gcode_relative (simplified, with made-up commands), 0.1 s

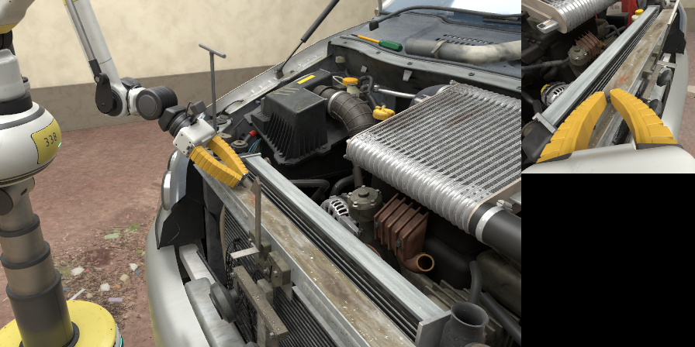R 706 -280 1048, 74 -36 -57, -44 -90 0, 7. Camera 755 -1155 1480, -1 90 -43, 100 1 0

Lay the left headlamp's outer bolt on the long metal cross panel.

G91 G1 X0.0 Y0.0 Z0.0 A0.0 B0.0 C0.0 S27.3
